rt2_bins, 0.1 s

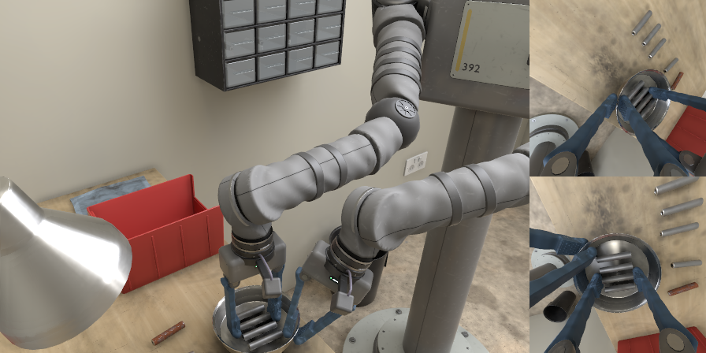R 679 -250 31, 0 0 -100, 85 -53 0, 60. L 674 -172 38, 25 -36 -90, 10 -91 39, 4. Camera 1140 42 641, -74 -43 -51, -50 87 -1

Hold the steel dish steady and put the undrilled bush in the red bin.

0 128 128 128 128 128 128 151 128 128 128 128 128 128 255
